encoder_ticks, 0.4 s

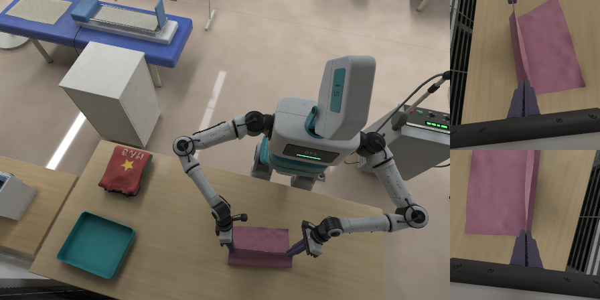R joints 75 63 -88 109 -108 51 -50, 525 -230 863, 41 29 -86, 88 11 46, 2. L joints 75 39 -94 113 -127 53 -5, 489 27 861, 40 -42 -81, -91 -11 -39, 2. Torso joints 355. Base. Camera 664 -266 2100, -45 -7 -89, -20 98 2
2897,2766,1041,3291,819,2630,1474,2,2905,2490,982,3338,606,2648,1997,2,355,0,0,2048

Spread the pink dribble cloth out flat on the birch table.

2850,2852,1030,3407,712,2577,1546,0,2874,2498,959,3437,485,2692,2105,0,354,0,0,2048
